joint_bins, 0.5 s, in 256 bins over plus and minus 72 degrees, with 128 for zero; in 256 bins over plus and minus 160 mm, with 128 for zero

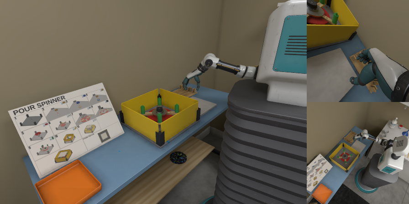R joints 1 37 109 41 -69 -3, 449 -360 114, 0 0 -100, 97 26 0, 64, tips 15 8 124, 21 87 125, 4 87 125, -12 87 122, -27 87 110. Torso joints 442. Base. Camera 56 732 573, 49 -75 -44, -85 -52 -5

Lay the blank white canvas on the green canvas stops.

146 121 107 150 117 79 171 128 128 128 128 128 128 128 128 128 128 128 128 128 128 128 128 128 128 128
